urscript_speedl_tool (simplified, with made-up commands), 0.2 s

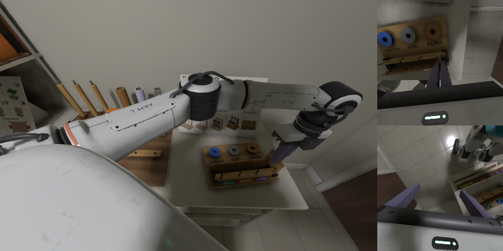R 474 216 -75, 0 100 0, -83 0 56, 128. L 322 415 239, -1 100 -1, 99 1 11, 5. Base. Head 34 45. Camera 527, 0 71 71, 100 0 0

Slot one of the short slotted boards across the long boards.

right: speedl(in_tool([0.000, 0.000, 0.000, 0.00, 0.00, 0.00]), a=5)
right: rq_move(0)
left: speedl(in_tool([0.000, 0.001, 0.075, 0.00, 0.00, 0.00]), a=5)
left: rq_move(255)
set_base([0.000, 0.000, 0.00])
set_head([0.00, 0.00])
